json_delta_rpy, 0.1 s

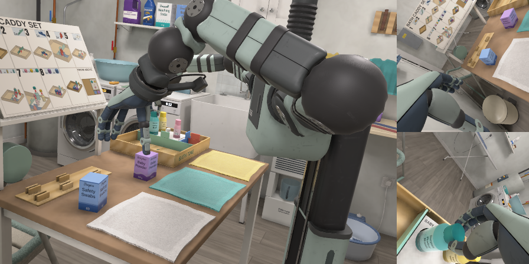R 451 -663 144, -6 -9 -99, 77 -64 1, 23, tips 11 20 104, 21 56 105, 4 55 104, -9 36 46. L 409 275 285, 0 0 -100, -76 64 0, 81, tips 13 10 103, 18 -89 104, 3 -89 105, -11 -90 102. Base. Camera 309 889 480, -4 -97 -25, -99 1 12

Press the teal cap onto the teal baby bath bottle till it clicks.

{"right": {"grip": 0.11, "thumb": {"thumb_x": -2.0, "thumb_y": -14.0, "thumb_z": 5.0}, "index": {"index_x": 2.0, "index_y": 7.0, "index_z": 2.0}, "middle": {"middle_x": 0.0, "middle_y": 6.0, "middle_z": 2.0}}}
